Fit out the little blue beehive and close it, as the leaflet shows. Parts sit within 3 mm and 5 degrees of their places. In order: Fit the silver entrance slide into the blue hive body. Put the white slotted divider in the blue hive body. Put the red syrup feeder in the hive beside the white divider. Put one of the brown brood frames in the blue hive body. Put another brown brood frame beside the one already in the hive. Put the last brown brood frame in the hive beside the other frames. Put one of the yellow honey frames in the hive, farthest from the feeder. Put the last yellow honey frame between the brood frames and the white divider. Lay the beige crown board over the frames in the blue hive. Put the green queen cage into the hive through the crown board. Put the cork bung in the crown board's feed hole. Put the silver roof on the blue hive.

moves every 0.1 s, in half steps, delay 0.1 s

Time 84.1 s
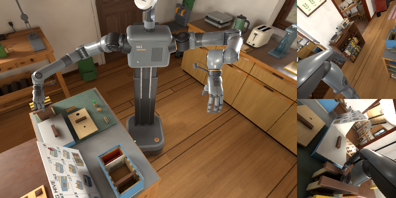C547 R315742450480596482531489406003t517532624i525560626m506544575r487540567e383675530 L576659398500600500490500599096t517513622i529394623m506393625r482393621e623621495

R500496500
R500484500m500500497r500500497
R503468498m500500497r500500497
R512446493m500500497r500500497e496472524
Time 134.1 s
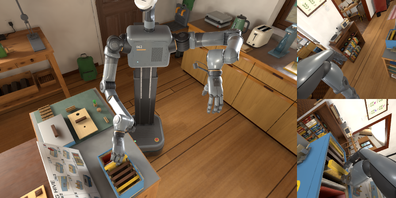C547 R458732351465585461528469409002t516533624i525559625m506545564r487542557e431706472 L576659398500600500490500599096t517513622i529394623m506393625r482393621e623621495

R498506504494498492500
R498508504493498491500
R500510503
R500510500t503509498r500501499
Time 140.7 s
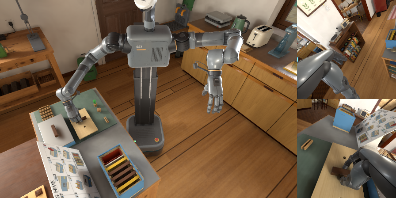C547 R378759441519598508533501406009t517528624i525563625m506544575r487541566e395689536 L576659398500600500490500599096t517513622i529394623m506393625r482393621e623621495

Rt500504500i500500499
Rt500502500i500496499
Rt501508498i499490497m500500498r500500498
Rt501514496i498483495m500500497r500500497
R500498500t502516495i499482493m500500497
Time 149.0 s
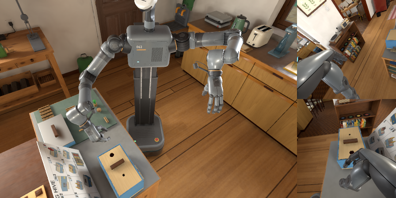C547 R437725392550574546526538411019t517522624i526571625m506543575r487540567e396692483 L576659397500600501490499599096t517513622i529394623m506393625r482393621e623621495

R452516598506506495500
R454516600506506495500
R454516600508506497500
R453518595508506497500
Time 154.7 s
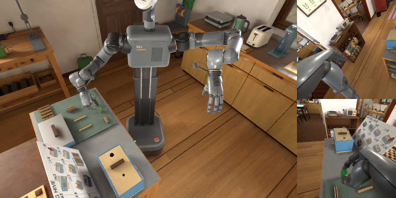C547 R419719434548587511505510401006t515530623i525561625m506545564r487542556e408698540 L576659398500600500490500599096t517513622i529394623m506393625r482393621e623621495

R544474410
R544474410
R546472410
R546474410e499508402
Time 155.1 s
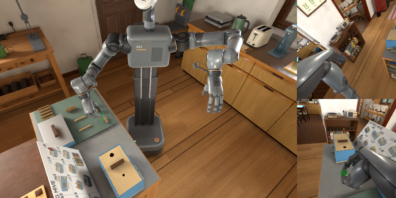C547 R429713414548587511505510401006t515530623i525561625m506545564r487542556e402701520 L576659398500600500490500599096t517513622i529394623m506393625r482393621e623621495

R545474409497502500500t504511498r500501500e505504399
R545474409
R544474410
R545474411
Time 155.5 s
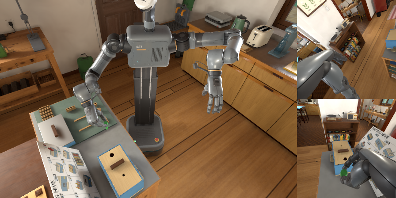C547 R439707394548587511504510401006t516530624i525561625m506545564r486543556e402701497 L576659398500600500490500599096t517513622i529394623m506393625r482393621e623621495

R544482410
R545496409
R545508409
R545520409
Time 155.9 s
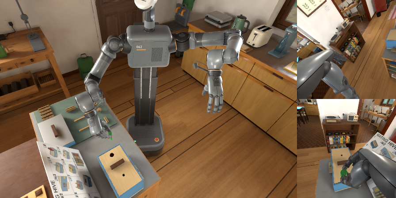C547 R450705371548587511504510401006t516530624i525561625m506545564r486543556e408696472 L576659398500600500490500599096t517513622i529394623m506393625r482393621e623621495

R546526410
R546528410496502498500
R544528410
R544528410
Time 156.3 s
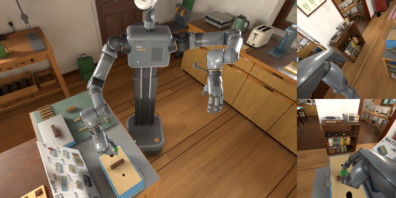C547 R459710353549587510504509401006t517530624i525561625m506545564r486543556e416692460 L576659398500600500490500599096t517513622i529394623m506393625r482393621e623621495

R541532417
R537536430
R526536452
R513530477
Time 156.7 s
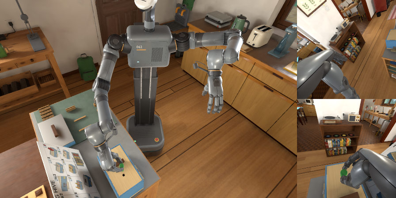C547 R468717335548587510504509400006t517530624i525561625m506545564r486543556e431680444 L576659397500600500490500599096t517513622i529394623m506393625r482393621e623621495

R503522495
R498510501
R498504501
hold
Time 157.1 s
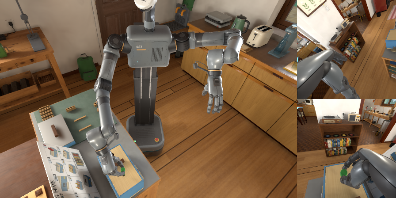C547 R468720335548587509504509400006t517530624i525561625m506545564r486543556e432680443 L576659398500600500490500599096t517513622i529394623m506393625r482393621e623621495

hold
hold
hold
R499504498504500502500
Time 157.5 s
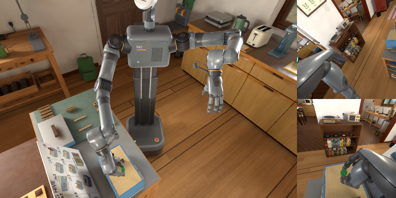C547 R468720334548587509504508400006t517530624i525561625m506545564r486543556e432680443 L576659397500600500490500599096t517513622i529394623m506393625r482393621e623621495

R500510497510502503500
R500510497507502502500
R502510499
R500512500501500502500
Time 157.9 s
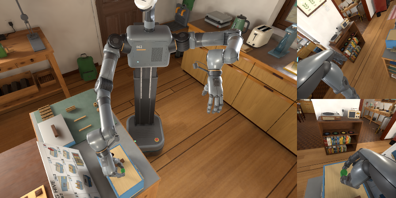C547 R468722334547587513503513401006t517530624i525561625m506545564r486543556e434678441 L576659397500600500490500599096t517513622i529394623m506393625r482393621e623621495

R498512501
R500510500
R500510500
R500506500
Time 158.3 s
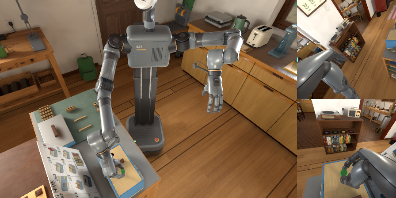C547 R468725334547587513503513401006t517530624i525561625m506545564r486543556e435678441 L576659398500600500490500599096t517513622i529394623m506393625r482393621e623621495

hold
hold
R500502500
R501510502498500501500
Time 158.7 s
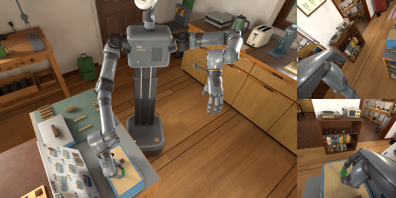C547 R468725334547587513503513401006t517530624i525561625m506545564r486543556e435678441 L576659398500600500490500599096t517513622i529394623m506393625r482393621e623621495

R501518502
R498530501498500501500
R498536501
R500532500
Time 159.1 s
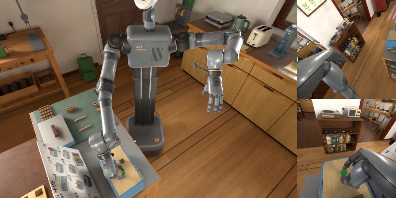C547 R468730334546588512503512401006t517530624i525561625m506545564r486543556e436679442 L576659398500600500490500599096t517513622i529394623m506393625r482393621e623621495

R500520500
R500510500
hold
hold
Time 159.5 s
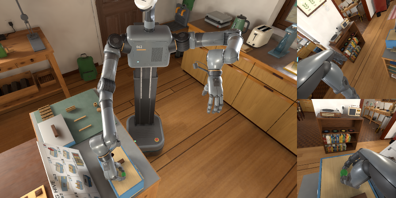C547 R468734334546588512503512401006t517530624i525561625m506545564r486543556e438678441 L576659398500600500490500599096t517513622i529394623m506393625r482393621e623621495

hold
R500500500t501508498i499492498
R500498500t501503499i500497499
Rt500499500i500501500
R500498500t500499500i500501500
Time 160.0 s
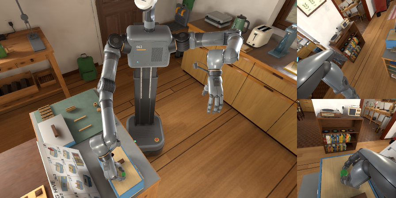C547 R468734334546588512503512401008t516529624i525562625m506545564r486543556e438678441 L576659398500600500490500599096t517513622i529394623m506393625r482393621e623621495

R500496500t500498500i500502500
R500494500t500498500i500502500
R500484500t501495500i501506500m500500502r500499502
R500470503t501490500i501510500m500499506r500499505
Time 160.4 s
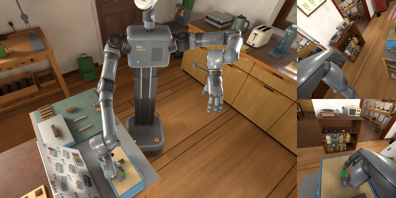C547 R468732334546588512503512401013t516526624i525566625m506545564r486543557e437679441 L576659398500600500490500599096t517513622i529394623m506393625r482393621e623621495

R494456515500498500500t500490500i501510500m500500506r500499505
R488452530498494501500t500494500m500500506r500499505
R475468555498492501500m500500505r500499505
R464492577498490501500m500500504r500499504
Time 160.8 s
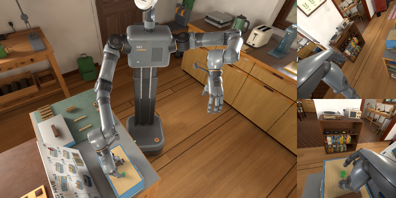C547 R467724339545588512505511401026t517517624i526575625m506544571r487541563e432682445 L576659397500600501490500599096t517513622i529394623m506393625r482393621e623621495

R458506589498488501500r500499503
R456510593498488501500
R456512596498486501500m500500501
R457514595498486501500
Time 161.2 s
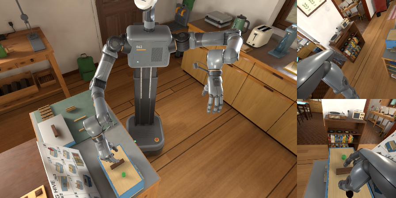C547 R456725361542590514514509401027t517517624i526576625m506544574r487540567e416696465 L576659398500600500490500599096t517513622i529394623m506393625r482393621e623621495

R459516593498486501500
R459516593500486500500
R456518593501488502500
R456520593500488503500
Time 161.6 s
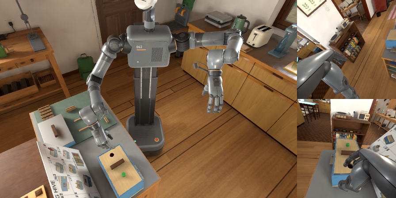C547 R446728381539590516523508403027t517517624i526576625m506544575r487540567e406700483 L576659398500600501490500599096t517513622i529394623m506393625r482393621e623621495

R456522593498486501500
R458522592498486501500
R458522592500488503500
R458522592500488503500
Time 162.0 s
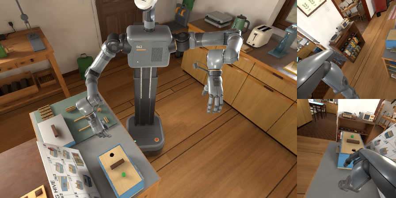C547 R438732399536591518531506405027t517517624i526576625m506544575r487540567e401700498 L576659398500600500490500599096t517513622i529394623m506393625r482393621e623621495

R456520593498488501500
R456520590500488500500
R456522590501488502500
R456524590500488503500
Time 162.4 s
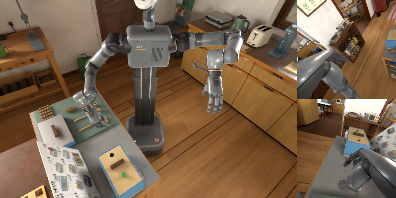C547 R427737422533592520540506408027t517517624i526576625m506544575r487540567e397696522 L576659398500600500490500599096t517513622i529394623m506393625r482393621e623621495

R458526589498488501500
R459528590498488501500
R461526589500488503500
R458528589500488503500
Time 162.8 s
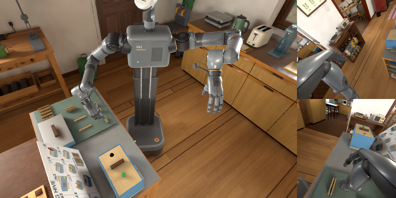C547 R418743442529593521548505412027t517517624i526576625m506544575r487540567e398690540 L576659398500600500490500599096t517513622i529394623m506393625r482393621e623621495

R458528589498488501500
R458528586498488501500
R464530577500490503500
R471532563500492503500
